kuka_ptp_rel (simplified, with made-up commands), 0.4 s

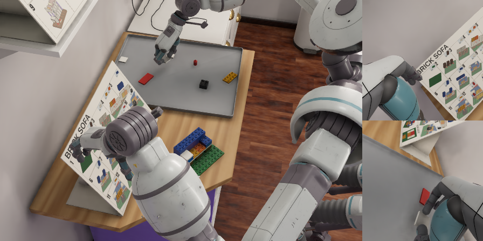R joints 128 43 -97 95 101 -47 -34, 818 -83 49, 20 -4 -98, 21 98 0, 13, tips 25 33 134, 26 79 136, 9 55 79. L joints 53 76 27 108 79 -100 12, 579 605 302, 0 0 -100, -100 0 0, 119, tips 21 14 152, 30 -130 154, 6 -130 154. Torso joints 291. Base. Camera 107 1064 1183, 32 -58 -75, -87 -49 1

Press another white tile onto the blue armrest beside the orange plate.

R: PTP_REL {A1 3.07, A2 -0.84, A3 -2.44, A4 8.78, A5 -6.62, A6 1.72, A7 13.34}
R: GRIP(0.0)
